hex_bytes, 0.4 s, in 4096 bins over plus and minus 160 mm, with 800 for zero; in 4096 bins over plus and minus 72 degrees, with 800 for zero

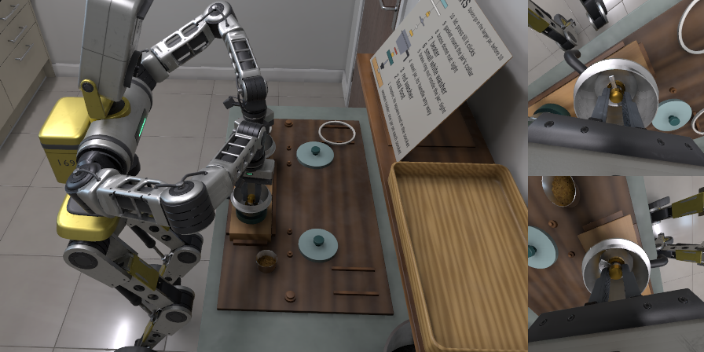R -28 922 862, 0 100 0, -99 0 15, 22. L -22 921 1051, 0 100 0, 71 0 70, 23. Base. Camera 1880, 0 70 71, 100 -1 0

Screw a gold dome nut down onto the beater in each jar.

80280281A7FE8018ABFFF8047FF8197FD7FE8C1FFF800800800
